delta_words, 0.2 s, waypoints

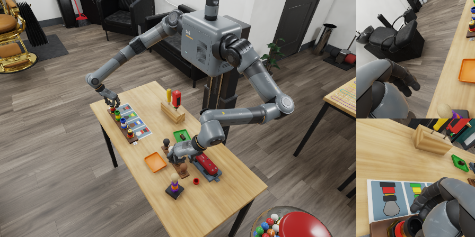R -434 982 1156, -10 99 1, 98 10 -14, 42, tips 17 17 123, 26 76 124, 6 76 124, -13 40 66. L 30 777 558, 0 100 0, 100 0 -9, 58, tips 17 -10 124, 27 -84 125, 6 -85 125, -13 -40 66. Base. Camera 1064, 1 69 72, 100 -1 0

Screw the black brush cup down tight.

R left 2 up 2 ccw 2 open 1t500499500i500501500m500500500r500500500 L away 1 open 1t500500500i500500500m500499500r500500499 B500500500
